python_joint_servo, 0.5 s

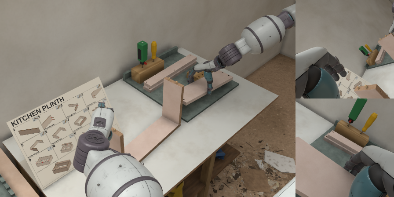R joints 91 65 -111 111 31 -50 89, 642 -346 91, 1 7 -100, 97 -24 -1, 93, tips 22 1 154, 33 114 155, 9 114 154. L joints 85 74 -85 98 148 -30 -83, 710 333 319, 39 -36 -85, -39 77 -51, 80, tips 21 -8 154, 30 -108 155, 5 -109 155. Torso joints 547. Base. Camera 189 902 1078, 40 -66 -63, -85 -52 0
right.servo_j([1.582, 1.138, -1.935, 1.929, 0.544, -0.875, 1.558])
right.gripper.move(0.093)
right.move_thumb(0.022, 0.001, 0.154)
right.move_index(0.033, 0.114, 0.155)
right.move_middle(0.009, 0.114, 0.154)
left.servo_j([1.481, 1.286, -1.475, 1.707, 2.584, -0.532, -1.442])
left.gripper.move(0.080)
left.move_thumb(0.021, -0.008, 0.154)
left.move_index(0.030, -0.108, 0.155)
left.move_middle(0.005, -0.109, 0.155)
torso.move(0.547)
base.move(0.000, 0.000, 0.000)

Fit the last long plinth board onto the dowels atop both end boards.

right.servo_j([1.754, 1.243, -1.927, 1.920, 1.024, -0.580, 1.289])
right.gripper.move(0.079)
right.move_thumb(0.023, 0.044, 0.151)
right.move_index(0.033, 0.095, 0.155)
right.move_middle(0.009, 0.091, 0.151)
left.servo_j([1.161, 1.144, -1.082, 1.788, 2.511, -0.547, -1.695])
left.gripper.move(0.118)
left.move_thumb(0.021, 0.013, 0.153)
left.move_index(0.030, -0.128, 0.154)
left.move_middle(0.005, -0.128, 0.155)
